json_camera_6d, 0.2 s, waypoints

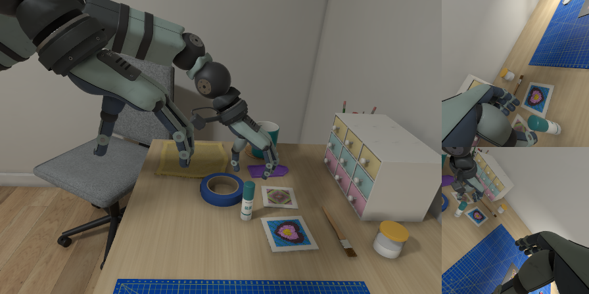R -92 3 347, -5 88 48, 100 3 5, 81, tips 13 -10 103, 18 89 104, 3 90 105, -11 90 102. L 64 49 617, -5 87 49, -95 -19 25, 48, tips 12 -9 105, 18 -70 105, 3 -70 105, -10 -70 102. Camera 1208, 5 -88 -48
{"right": {"position": [-0.092, 0.003, 0.347], "rotation": [-0.026, -0.480, 0.877, 0.998, 0.033, 0.047], "gripper": 0.081, "thumb": [0.013, -0.010, 0.103], "index": [0.018, 0.089, 0.104], "middle": [0.003, 0.090, 0.105], "ring": [-0.011, 0.090, 0.102]}, "left": {"position": [0.064, 0.049, 0.617], "rotation": [-0.313, 0.448, -0.837, -0.948, -0.194, 0.251], "gripper": 0.048, "thumb": [0.012, -0.009, 0.105], "index": [0.018, -0.070, 0.105], "middle": [0.003, -0.070, 0.105], "ring": [-0.010, -0.070, 0.102]}}

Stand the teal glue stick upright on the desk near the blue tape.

{"right": {"position": [-0.092, 0.003, 0.347], "rotation": [-0.026, -0.480, 0.877, 0.998, 0.032, 0.047], "gripper": 0.081, "thumb": [0.013, -0.010, 0.103], "index": [0.018, 0.089, 0.104], "middle": [0.003, 0.090, 0.105], "ring": [-0.011, 0.090, 0.102]}, "left": {"position": [0.063, 0.063, 0.623], "rotation": [-0.313, 0.448, -0.837, -0.948, -0.195, 0.251], "gripper": 0.039, "thumb": [0.013, -0.014, 0.105], "index": [0.018, -0.065, 0.105], "middle": [0.003, -0.065, 0.105], "ring": [-0.010, -0.065, 0.102]}}
